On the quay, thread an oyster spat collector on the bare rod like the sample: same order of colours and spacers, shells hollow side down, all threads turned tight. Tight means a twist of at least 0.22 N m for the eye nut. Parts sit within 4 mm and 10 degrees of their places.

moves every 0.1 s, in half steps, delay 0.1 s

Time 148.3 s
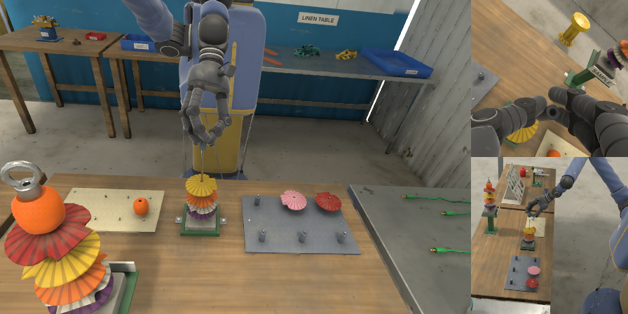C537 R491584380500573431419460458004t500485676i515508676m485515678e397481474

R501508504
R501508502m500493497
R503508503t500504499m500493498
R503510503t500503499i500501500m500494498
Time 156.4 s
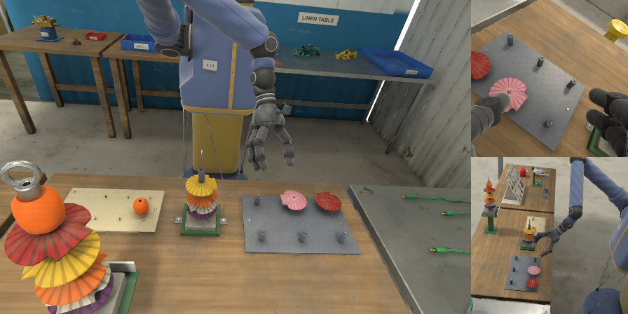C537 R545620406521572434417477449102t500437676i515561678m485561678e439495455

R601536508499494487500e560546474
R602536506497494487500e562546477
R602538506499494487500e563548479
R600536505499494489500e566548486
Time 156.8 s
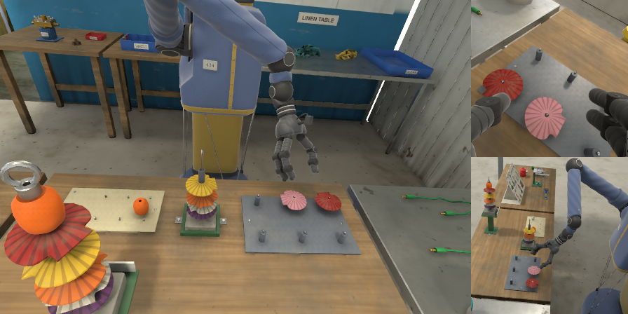C537 R567628407530569434417484446102t500437676i515561678m485561678e454505450

R597534507498496491500e570546491
R583530505e565538496
R561522503499498498500
R536512503
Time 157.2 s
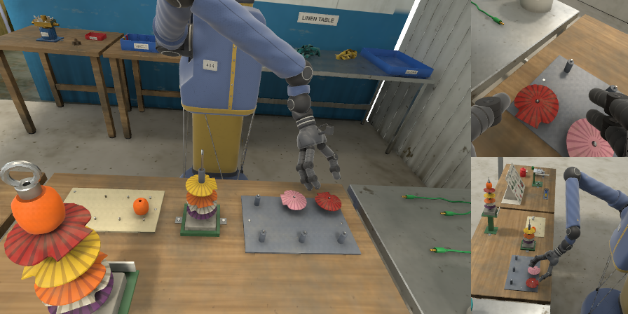C537 R588635408535567435418488444102t500437676i515561678m485561678e470514449

R514504504
hold
hold
hold
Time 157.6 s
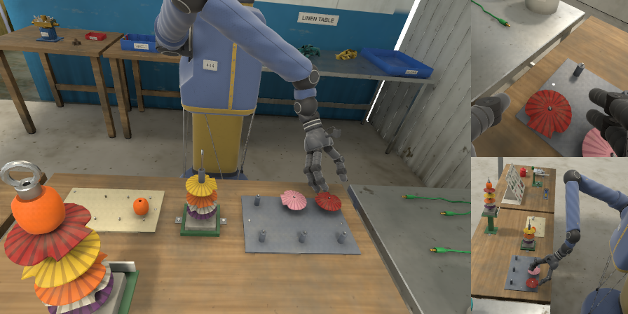C537 R593637408535567435418488444102t500437676i515561678m485561678e474516449

hold
hold
R498502499
hold
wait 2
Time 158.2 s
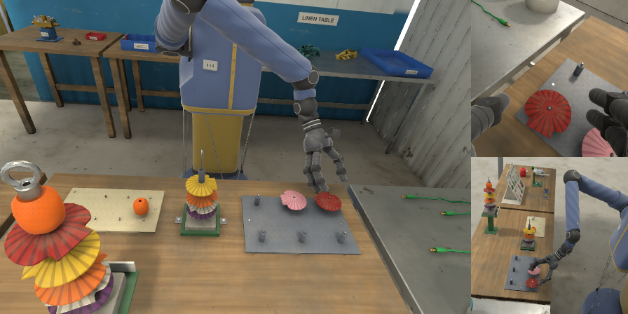C537 R592637408536567435418489444102t500437676i515561678m485561678e473516449

R501512496
R504528486
R505542481
R505548481
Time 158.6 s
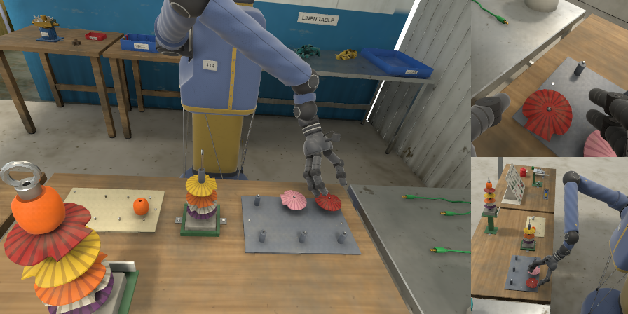C537 R593641406536567435418488444102t500437676i515561678m485561678e474518448

R505546487
R503540495
R500530500
R499520502
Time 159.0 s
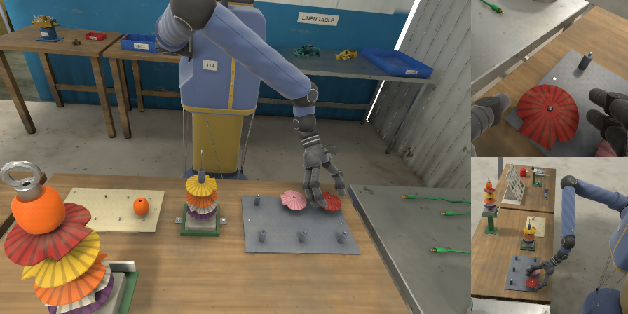C537 R594650403535567435418488444102t500437676i515561678m485561678e476525445

hold
hold
hold
Rt500511500i500492500m500491500
Rt500514500i500488500m500487500
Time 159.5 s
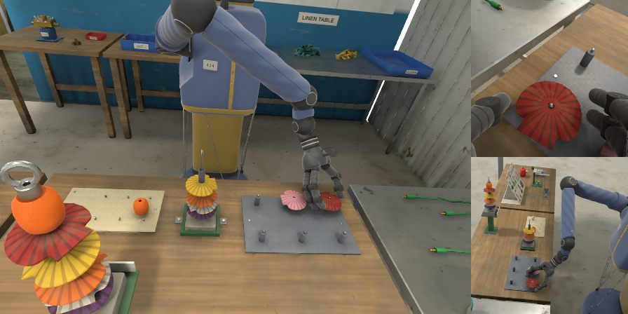C537 R594652403536567435418488444102t500437676i515561678m485561678e477527445

Ri500488500m500487500
Ri500495500m500495500
Rt500493500i500501500m500499500
Rt500496500i500499500m500497500
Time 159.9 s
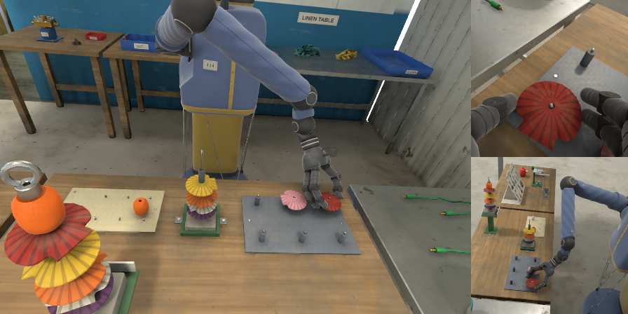C537 R594652403536567435418488444082t500447677i515550678m485553678e477527445

Rt500501500i500496500m500494500
Rt500509500i500491500m500490500
R500494500
R499484502t500509499i500493499m500490499
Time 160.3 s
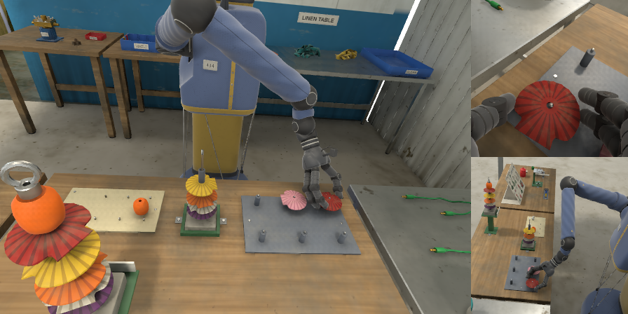C537 R594652403536567435418488444080t500445677i515545678m485550678e477527445

R496468501t500509499i500495499m500488499
R488454499t500509499i500496499
R468442496i500497500m500487499e461454508
R442436491500502500500
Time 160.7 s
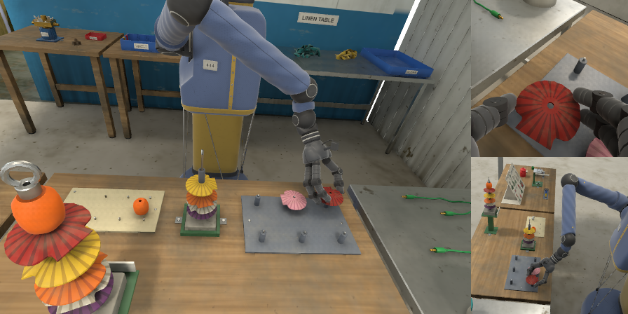C537 R592644403536567435418489444076t500447676i515539677m485551678e474523446

R423430486
R415434484500504500500
R413438486502504501500m500488499
R413440486501506502500t500507500i500501500m500489499
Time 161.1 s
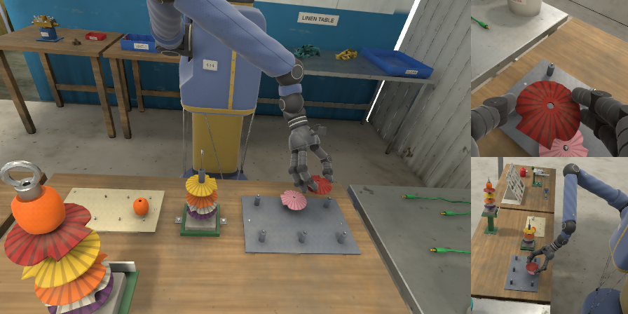C537 R575630399535567434417489445075t500447676i515538677m485551678e458511447

R411438483499506502500e414452519
R411438483500506500500e413454523
R411440483500506500500m500488499e411460524
R411440483500506500500t500508499e409466526
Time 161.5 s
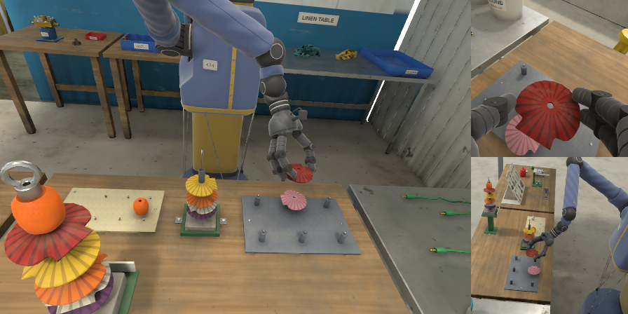C537 R555616396532567433415489449076t500446677i515539677m485551678e438501451

R411440485499506502500t500509499i500499500m500487499e410468528
R411440485499506502500e411470533
R411440483502506501500e410472537
R413440484502506501500t500508500m500488499
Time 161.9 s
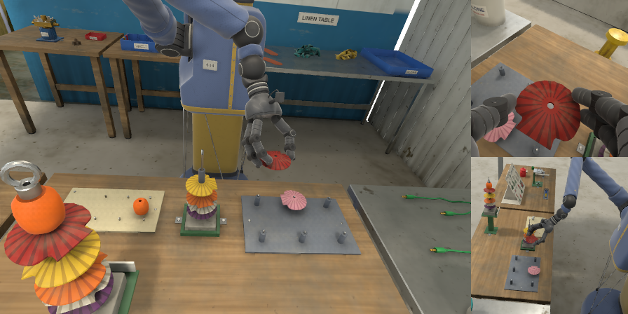C537 R536603392529567431413489452075t500447676i515538677m485551678e418494457

R411440483499506502500t500507500i500501500m500489499
R411444485499506502500
R409450483500506500500e413490541
R406454482500506500500m500488499e413494541
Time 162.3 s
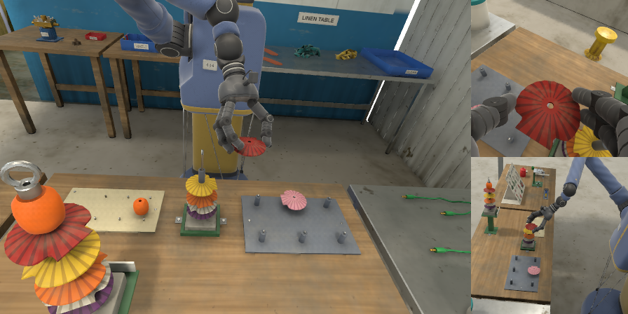C537 R518592388526567431411488455076t500446677i515538677m485551678e398490466

R403470483500506500500e412506537
R403488483t500509500i500499500e411518533
R419508485
R447524490499502502500m500487499
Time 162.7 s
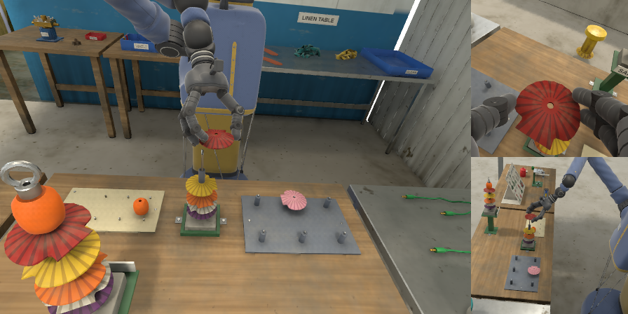C537 R494585384524567430410489458075t500447677i515538677m485551678e378491474

R474534495
R494536500
R499526502
Rt500508499i500501500m500488499
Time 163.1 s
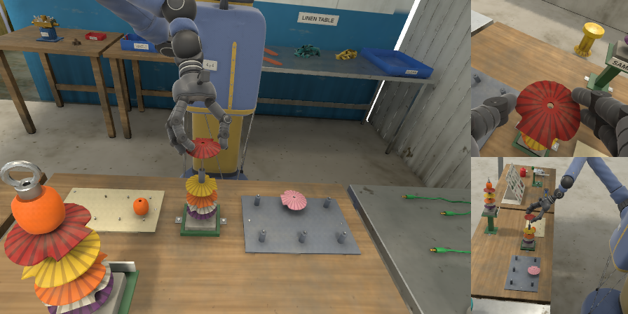C537 R489592383523567430410488459075t500447677i515538677m485551678e372496474

hold
hold
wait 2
R505500503
hold
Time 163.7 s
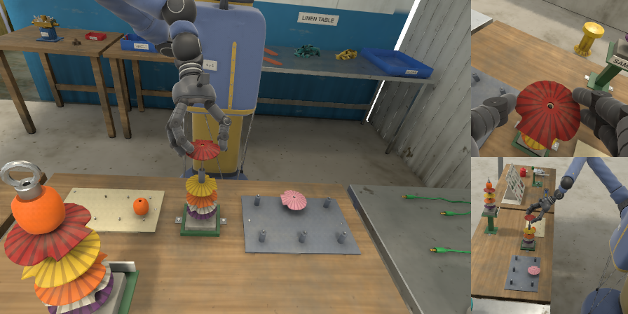C537 R489593383523567429409488459075t500447676i515539677m485551678e372496473

hold
hold
R502500501
R501504496
R500506494
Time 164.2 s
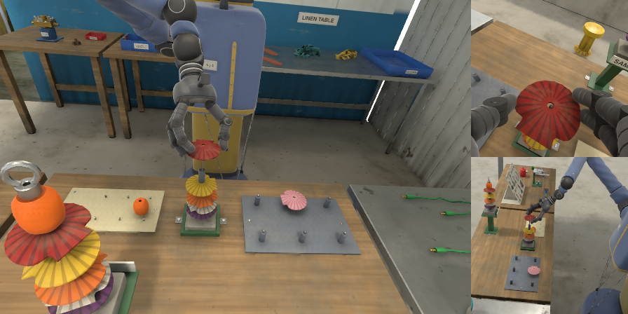C537 R489593383523567429409488459076t500447676i515539677m485551678e372496473

R501508498
R501506502
R501506502
R501508502
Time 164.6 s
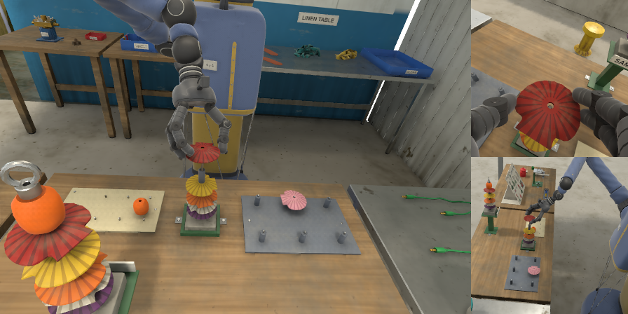C537 R489595382523567429409488459076t500447676i515539677m485551678e372497472

R503510503e501502498
R503510503e501502498
R501508502e499504498
R501508502e497504497
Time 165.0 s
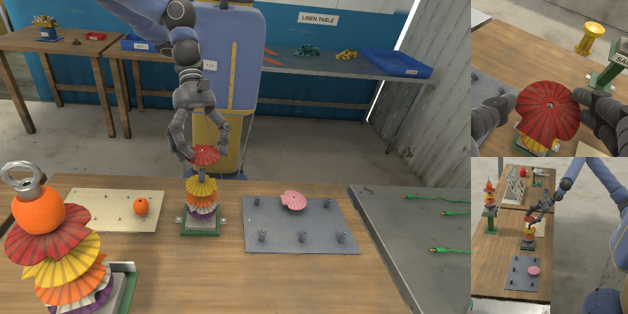C537 R489596382523567429409488459076t500447676i515539677m485551678e372498472

Re499502498
hold
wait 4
R501502502
R501506502
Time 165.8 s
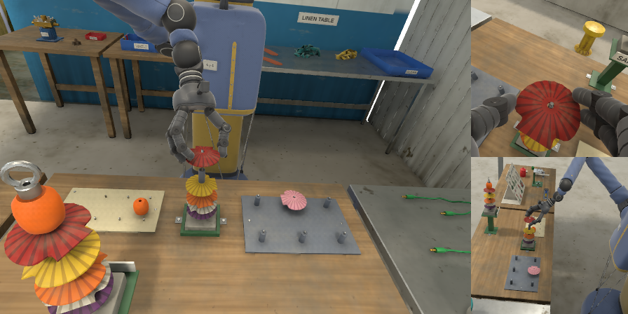C537 R489597382523567429409488459076t500447676i515539677m485551678e373498471

R501508502
R501512502
R501522502
R502532501
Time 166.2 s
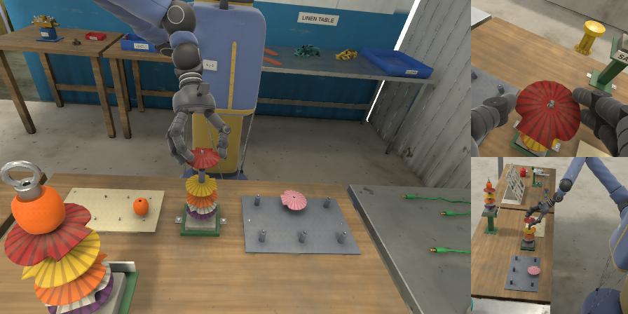C537 R489599382523567429409488459076t500447676i515539677m485551678e373499471

R502540501
R501542502e500520484
R501536502501500498500e501518488
R503524503
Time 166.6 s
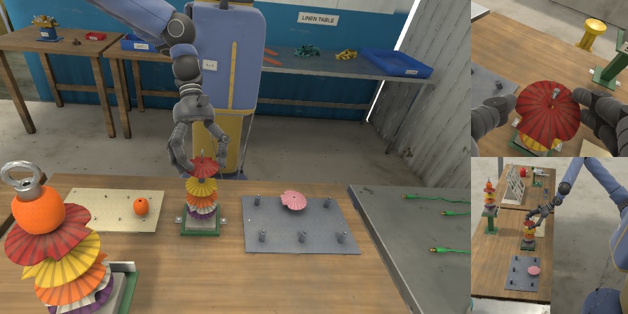C537 R489607381523567430409488459076t500447676i515539677m485551678e373503467

R501512502
hold
hold
hold
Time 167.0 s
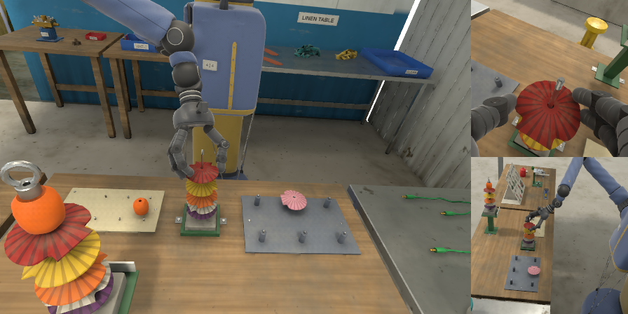C537 R489611382524567430409489459076t500447676i515539677m485551678e373505466

Rt500504500m500494500
Rt500501500m500499500
Rt500498500i500502500m500501500
Rt500497500i500503500m500503500
Rt500496500i500505500m500504500
Rt500492500i500513500m500508500
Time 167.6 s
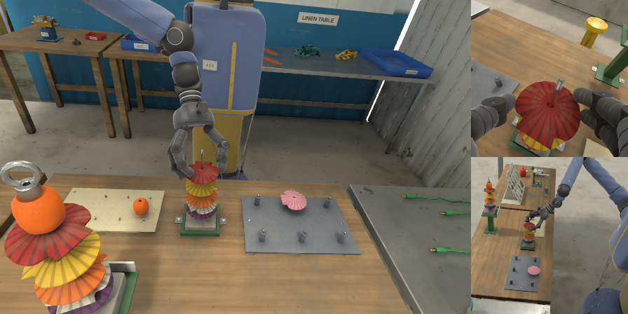C537 R489611381524567430409489459080t500444677i515540677m485553678e373505466

Rt500494500i500518501
Rt500497500m500504500
hold
hold
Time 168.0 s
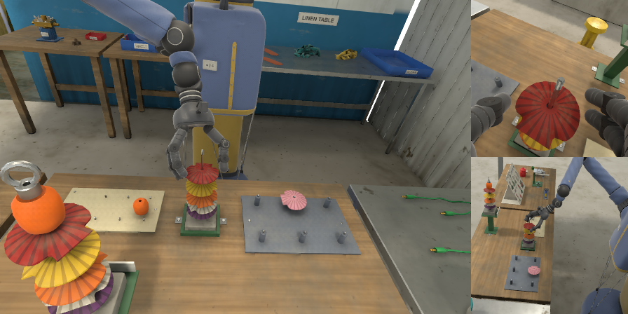C537 R489611382524567430409489459098t500438677i515557678m485560678e373505466

hold
R501498502i500501500
R500490506
R498478514
R497468518
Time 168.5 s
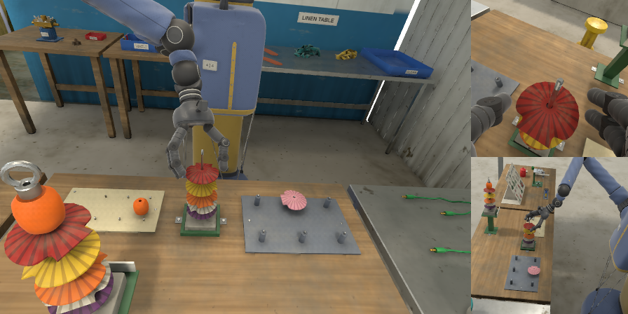C537 R489610382524567430409489459098t500439677i515559678m485560678e373504467

R497466518
R498476514
R500488508
hold
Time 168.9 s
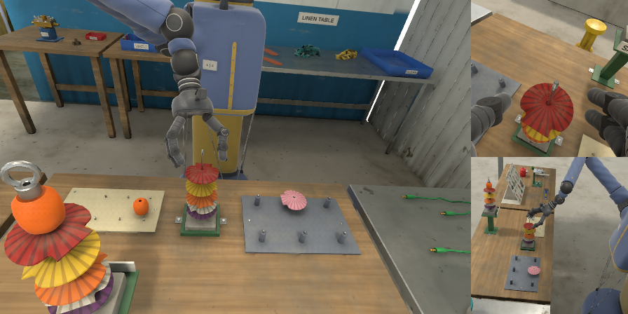C537 R488603385524567430409489459098t500439677i515559678m485560678e371501470

hold
hold
R499494512t500509500i500492500m500492500
R493488525t500512500i500489500m500488500
R490484537t500511500i500489500m500488500e488482522
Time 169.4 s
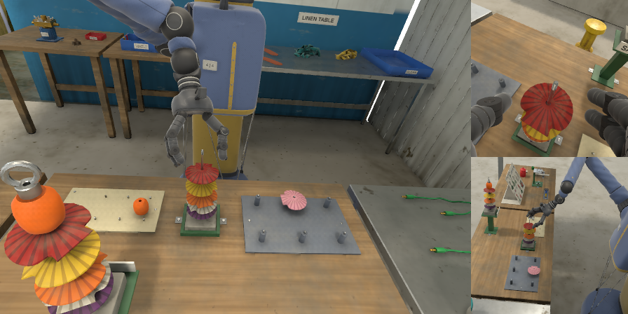C537 R487603386524567430409489459096t500440677i515558678m485559678e370501471

R486486540t500507500i500488500m500488500
R473500534499502502500t500506500i500495500m500495500
R458520526501504502500t500503500
R445544513501508504500t500502500i500497500m500497500
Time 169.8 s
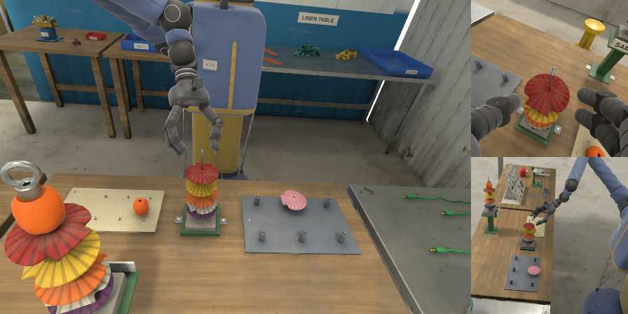C537 R483600393523567429409489460070t500452677i515545678m485545678e366498476

R435560502502514507500t500505500i500495500m500495500e489518495
R434570493504516509500e500518485
R435572489504516509500t500505500e490542475
R435572487502518509500i500497499m500497499e482564464
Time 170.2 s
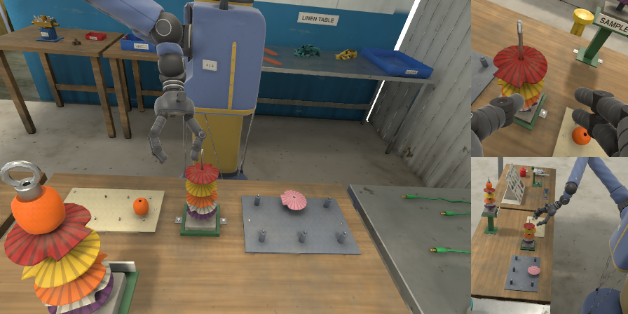C537 R469612394514569429407485467062t500457677i515541678m485541678e363502475

R433574487502518509500i500499500m500499500e487556470
R437570488502514507500e477562477
R443564489500510506500e463574482
R454550492499506504500e465562491
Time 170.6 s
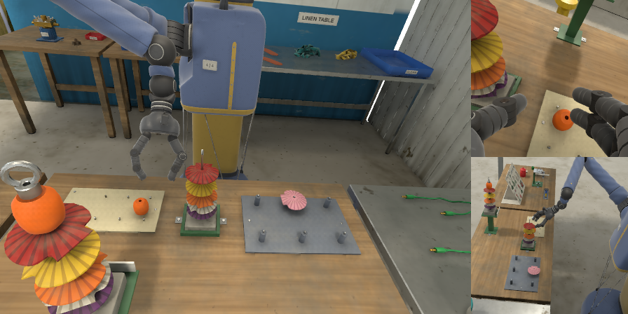C537 R456626391503571429405481477058t500459677i515539678m485539678e358515470

R468534496499504502500
R485516500
hold
hold
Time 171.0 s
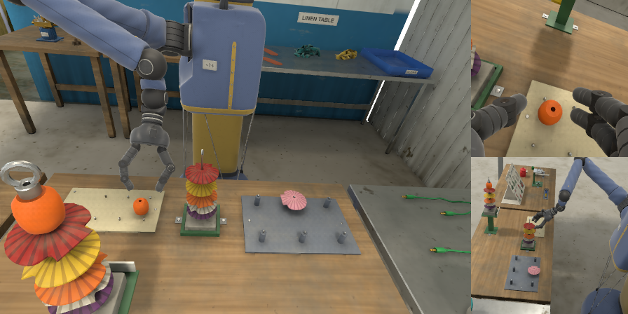C537 R447636389499571430404479481058t500459677i515539678m485539678e352525469

hold
R498512493
R491526485
R488540482
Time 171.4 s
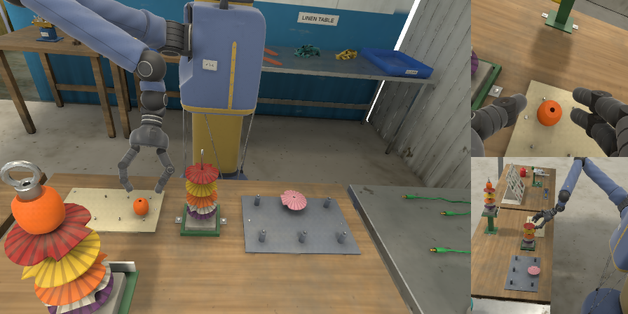C537 R446638388499571430404479481058t500459677i515539678m485539678e352525468

R488548482
R494546490e482552491
R499540498e479558493
R502530501e481550495
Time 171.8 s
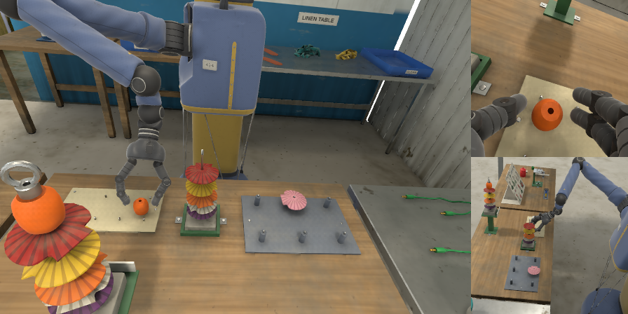C537 R444647385499571430404479481058t500459677i515539678m485539678e350534466

R501522502e490526497
R503510503
hold
hold
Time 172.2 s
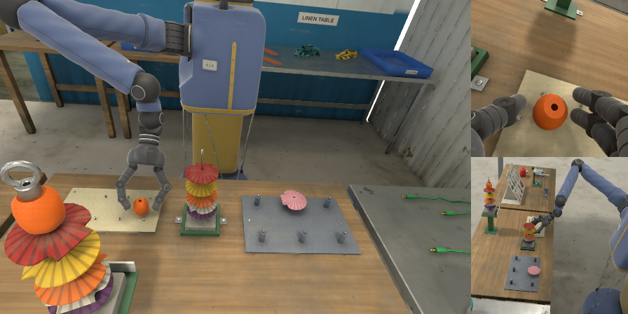C537 R444651385499571430404479481058t500459677i515539678m485539678e348540465

hold
Rt500508500i500491500m500491500
Rt500512500i500488500m500488500
Rt500512500i500487500m500488500
Rt500502499i500498499m500498499
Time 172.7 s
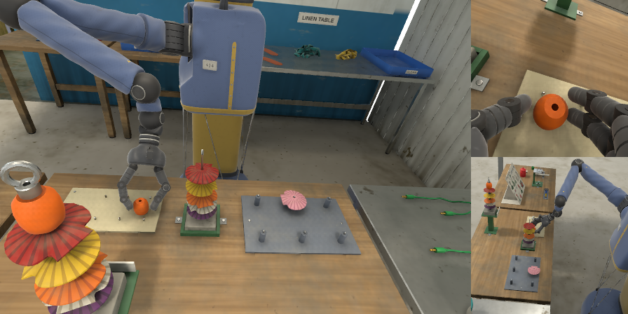C537 R444651385499571430404479481041t500467677i515531678m485531678e348540465

Rt500504499i500496499m500496499
Rt500507498i500496498m500494498
Rt500509498i500494499m500493499
Rt500508498i500495499m500492498
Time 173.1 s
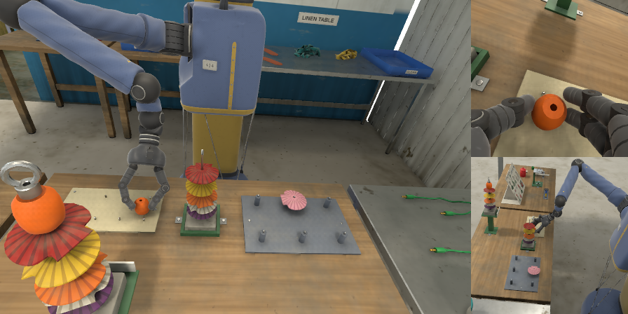C537 R444651385499571430404479481034t500471676i515526677m485529678e348540465

R501494502i500496499m500491498
R501482502t500507498
R504466501m500490498
R508448500i500498500
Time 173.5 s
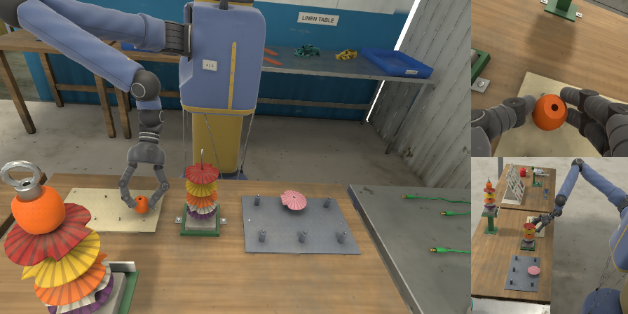C537 R444649385499571430404479481031t500472676i515523676m485529678e348539466

R519428497500498500500
R534410494500496500500e516444510
R543402493502494501500e525438508
R548400492502492501500e527442509
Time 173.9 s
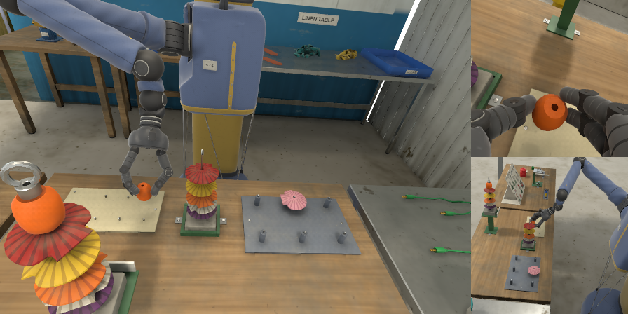C537 R449632384501571430404480479031t500472676i515522677m485529678e350531468

R550400492500492500500e522448510
R551404493500492500500e523452508
R550404490499492502500e525452508
R552402489499490502500e524452510
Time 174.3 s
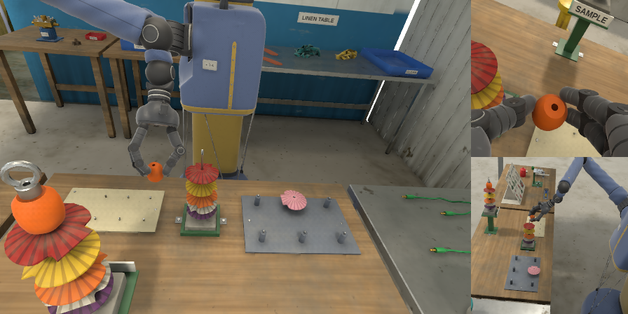C537 R459611382505571430406480473031t500472676i515522677m485529678e355519470

R554404491500490500500e524454510
R554404491500492500500e527456509
R558410490500492500500e534458505
R565418488498492499500e542462498
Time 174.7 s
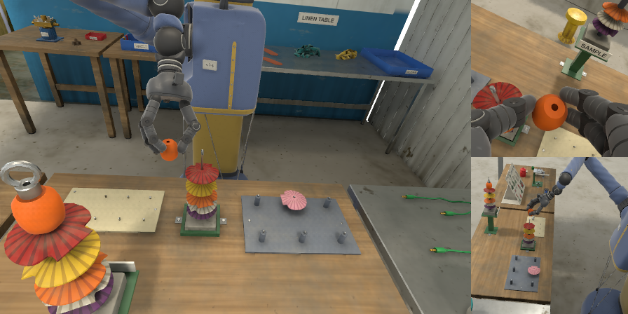C537 R471590379509572431408480466031t500472676i515522677m485529678e362508472

R567442488498494499500e548470490
R565474488e553480481
R554500491
R536514495
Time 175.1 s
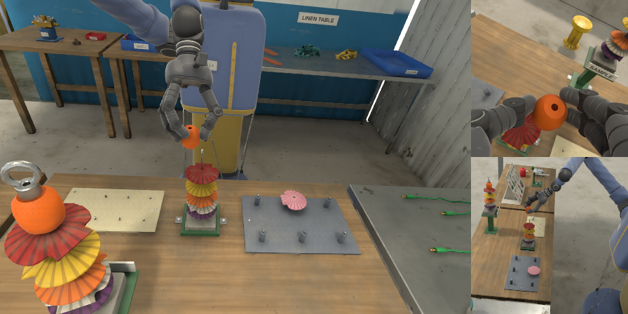C537 R485580376512572431409480463031t500472676i515522677m485529678e372501470

R518516501
hold
hold
R501500502
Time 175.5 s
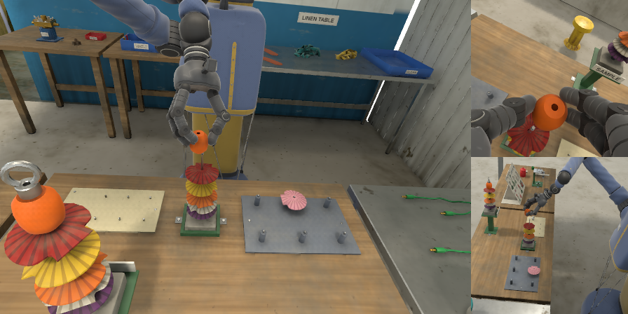C537 R488583376512571431409480463031t500472676i515522677m485529678e377501467

hold
R503500503
R504502507
R505502512498498501500
R505502514
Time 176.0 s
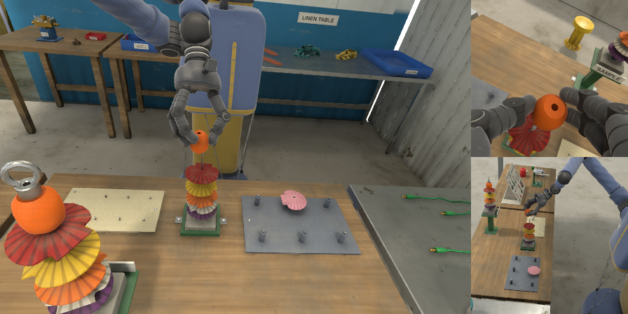C537 R488583376512571431409480463031t500472676i515522677m485529678e377501467

R505502514498500501500
R505504512
R507504512499500502500
R507502512499500504500
